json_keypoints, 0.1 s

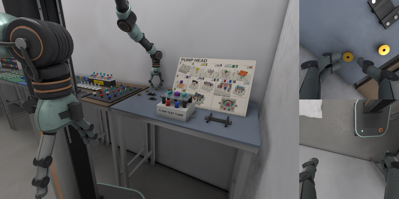R 182 -289 138, 0 0 -100, 0 100 0, 126, tips 0 -75 146, 12 74 147, -12 74 147. L 177 666 35, 0 0 -100, -89 -46 0, 32, tips 0 25 146, 12 -24 147, -12 -24 147. Base. Camera 412 -512 374, -22 91 -35, 97 23 -2
{"right": {"points": [181.7, -288.6, 257.8, 181.6, -361.7, 137.9, 181.6, -215.6, 137.8], "thumb": [0.0, -74.9, 145.6], "index": [11.5, 73.6, 146.7], "middle": [-11.5, 73.6, 146.7]}, "left": {"points": [177.5, 666.5, 154.8, 154.2, 654.3, 34.8, 200.6, 678.4, 34.8], "thumb": [0.0, 25.4, 145.5], "index": [11.5, -24.2, 146.7], "middle": [-11.5, -23.8, 146.5]}, "base": [0.0, 0.0, 0.000]}

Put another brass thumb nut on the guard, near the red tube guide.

{"right": {"points": [181.8, -288.9, 257.8, 181.6, -361.9, 137.8, 181.6, -215.8, 137.8]}, "left": {"points": [178.6, 666.0, 142.5, 156.1, 654.5, 22.5, 200.9, 677.7, 22.5], "thumb": [0.0, 23.4, 145.5], "index": [11.5, -21.7, 146.7], "middle": [-11.5, -22.0, 146.5]}}
